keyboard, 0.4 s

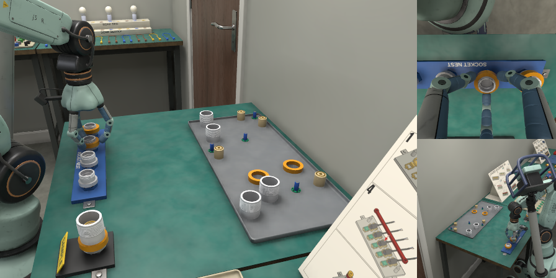R -301 400 768, -1 100 0, 25 0 97, 44, tips 0 -30 146, 26 15 146, -26 15 146. Base. Camera 444, 0 46 89, 100 0 0

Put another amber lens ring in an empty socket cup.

> d10 r20 s2 e1 z17 thumb 0 -8 0 index 6 4 0 middle -6 4 0
